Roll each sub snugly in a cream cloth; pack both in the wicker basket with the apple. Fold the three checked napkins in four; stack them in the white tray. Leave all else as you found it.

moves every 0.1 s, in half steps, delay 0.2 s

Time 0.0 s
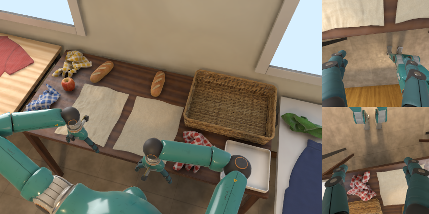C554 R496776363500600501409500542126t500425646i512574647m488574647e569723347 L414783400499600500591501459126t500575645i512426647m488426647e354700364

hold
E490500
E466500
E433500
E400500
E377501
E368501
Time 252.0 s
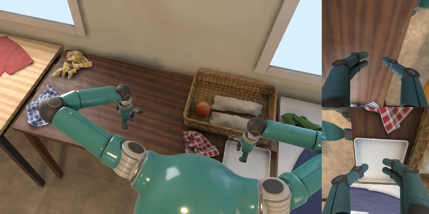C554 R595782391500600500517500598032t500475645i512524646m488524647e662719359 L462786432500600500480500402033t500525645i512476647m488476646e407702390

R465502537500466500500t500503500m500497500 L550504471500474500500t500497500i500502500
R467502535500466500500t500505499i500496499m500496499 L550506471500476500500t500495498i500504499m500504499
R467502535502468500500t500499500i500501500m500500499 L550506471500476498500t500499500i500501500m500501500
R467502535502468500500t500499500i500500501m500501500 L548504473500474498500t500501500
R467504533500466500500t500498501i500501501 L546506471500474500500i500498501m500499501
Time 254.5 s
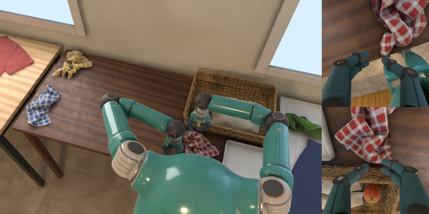C554 R548795432500600503401500514028t500477646i512522647m488522646e615728397 L518800396500600500579500438028t500523646i512478647m488478647e449740426

R468526521502468500500 L526520478500480500500
R474522514502474500500 L522516482500484500500
R482518510502482500500 L514512486500490500500
R490508506500490500500 L506508494
L502504498500498500500
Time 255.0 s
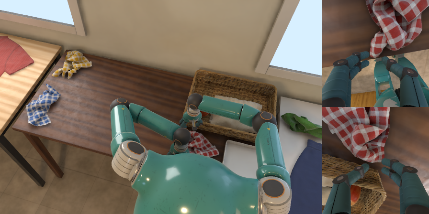C554 R540802437500600503401500486028t500477646i512522647m488522646e606732399 L525805391500600500588500452028t500523646i512478647m488478647e459748426

R500500500
hold
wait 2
R502510498 L500506500
R502522496 L502516500
R504534494 L506524502
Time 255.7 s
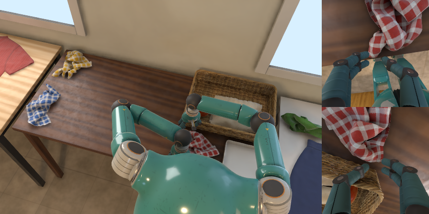C554 R540802437500600503401500484028t500477646i512522647m488522646e604732399 L525806390500600500589500454028t500523646i512478647m488478647e460749425

R504538494 L508528504
R504536496 L506530502
R502532496 L502528500
R500526498 L500522500
R500522500 L500518500
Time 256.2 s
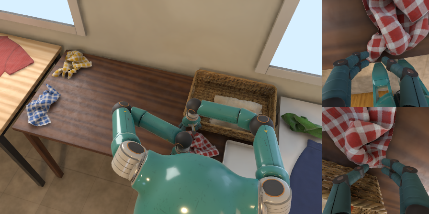C554 R541811436500600503401500484028t500477646i512522647m488522646e604737398 L526812390500600500589500453028t500523646i512478647m488478647e460753424

R502518500 L500516500
R502514500 L500514500
R500508500 L502510500
R500504500 L502506500
L500502500
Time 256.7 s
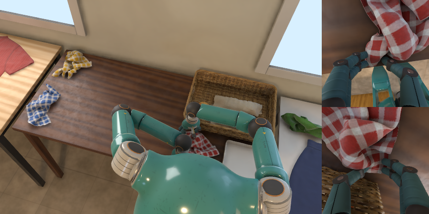C554 R541816436500600503401500484028t500477646i512522647m488522646e603740397 L526817391500600500589500454028t500523646i512478647m488478647e460755422

hold
Lm500499500
Ri500501500
Rt500505499i500497500m500496500 L500502500500500498500t500496500i500505500m500504500
Rt500505500i500496500 Lt500495500
Rt500505500m500495500 Lt500495500
R502504500t500504500i500496500m500495500 Lt500495500i500505500m500504501
Rt500505500i500496500m500495500 Lt500495500i500505500m500504501
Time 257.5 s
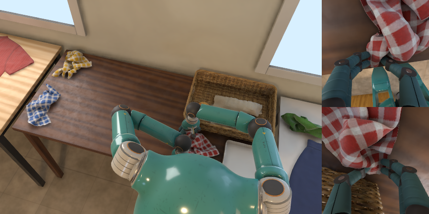C554 R541816436500600503401500484021t500480645i512519646m488519646e603740397 L527817391500600500589500454022t500519646i512481647m488481646e459756422

Rm500495500 Lt500495500i500505500m500504500
Rt500504500i500497501m500495500 Lt500495500i500505500m500505500
Rt500504500i500497501m500495500 Lt500495500i500505500m500505500
Rt500504500i500496501m500495500 Lt500495500i500505500
Rt500504500i500496500m500495500 Lt500495500i500505500m500504500
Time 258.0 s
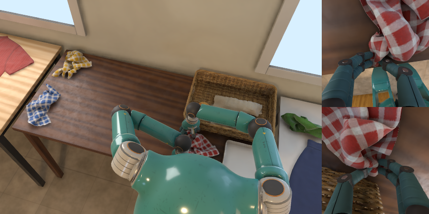C554 R541816436500600503401500484010t500486645i512514646m488512647e603740397 L527817390500600500589500454009t500512646i512487647m488487646e459756422

Rt500504500i500496500m500495500 Lt500495500i500505500m500504500
Rt500505500i500496500m500494499 Lt500495500i500505500m500504501
Ri500496500m500494499 Lt500494499i500506499m500504500
Rt500505500i500496500 Lt500494499i500507499m500505500
Rt500501500i500496500m500494500 Lt500498499i500507499m500506500
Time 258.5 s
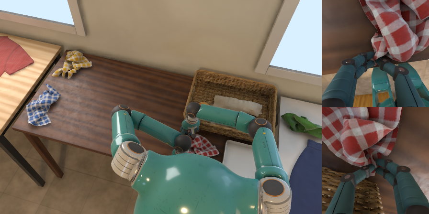C554 R541816436500600503401500484000t500491645i512509646m488507647e603740397 L527817390501600500589500454000t500507646i512491647m488492647e459756422

Ri500496500 Li500508499
Rt500499499i500495500m500498499 Lt500496498i500504498m500503499
Ri500495500 Lt500491497i500506497m500504498
R502506500500500500500t500503499i500499500m500497499 Lt500488495i500507496m500506497
Rt500506498i500498499m500494498
